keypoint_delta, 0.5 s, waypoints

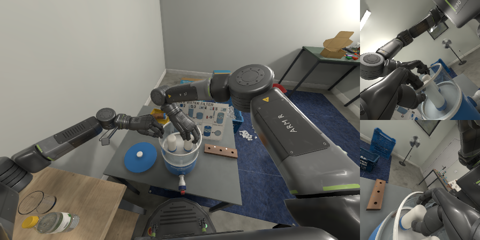R 46 466 304, 15 98 -14, 72 -21 -66, 43, tips 15 18 124, 24 75 125, 6 77 125, -10 40 66, -21 39 60. L -89 453 303, 64 77 -3, -77 64 3, 1, tips 15 -37 124, 24 -53 125, 6 -53 125, -10 -43 56, -22 -42 51. Base. Head -4 46. Camera 699, 0 75 66, 100 -1 0

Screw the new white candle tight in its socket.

R500500497506498496493502506t501510499i499492499m500495499r500500499l500500500 L501501500505495499498501499t503484495i499506498m499506497r500500500l500500500
